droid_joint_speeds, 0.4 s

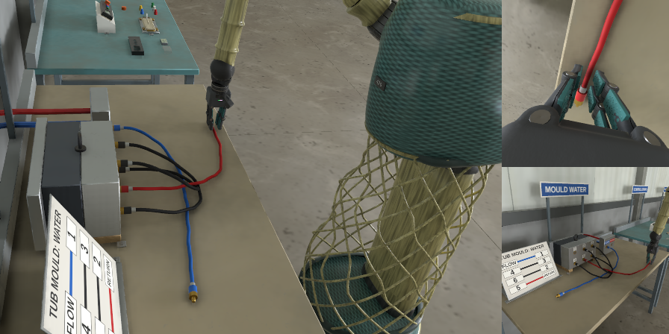R joints 124 18 -6 116 -71 -10 138, 602 -397 37, 2 -9 -100, 100 6 2, 22. Torso joints 768. Camera 1036 1191 925, -30 -78 -54, -95 28 12

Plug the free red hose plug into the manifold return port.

[-0.09, -0.06, -0.03, -0.05, 0.01, 0.09, 0.03, 0.80, 0.000]
